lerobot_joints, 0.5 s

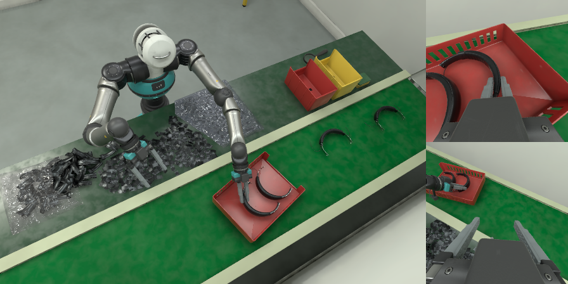R joints 80 39 -28 90 64 -102 7, 544 -217 273, 64 25 -73, 40 -92 3, 80. L joints 84 14 -86 36 -105 40 -163, 730 111 39, 71 -17 -68, -19 -98 5, 16. Torso joints 53. Camera 979 -338 1354, -38 31 -87, 49 87 10
{"right_j1.pos": 79.5, "right_j2.pos": 39.3, "right_j3.pos": -28.1, "right_j4.pos": 89.9, "right_j5.pos": 63.9, "right_j6.pos": -102.2, "right_j7.pos": 7.5, "right_grip.pos": 100, "left_j1.pos": 83.7, "left_j2.pos": 14.1, "left_j3.pos": -85.5, "left_j4.pos": 35.9, "left_j5.pos": -105.4, "left_j6.pos": 40.3, "left_j7.pos": -163.2, "left_grip.pos": 20, "t1.pos": 52.7}

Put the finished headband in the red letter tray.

{"right_j1.pos": 79.5, "right_j2.pos": 39.3, "right_j3.pos": -28.1, "right_j4.pos": 89.9, "right_j5.pos": 63.9, "right_j6.pos": -102.2, "right_j7.pos": 7.5, "right_grip.pos": 100, "left_j1.pos": 82.6, "left_j2.pos": 13.5, "left_j3.pos": -85.5, "left_j4.pos": 34.6, "left_j5.pos": -105.3, "left_j6.pos": 39.1, "left_j7.pos": -164.0, "left_grip.pos": 43, "t1.pos": 52.7}
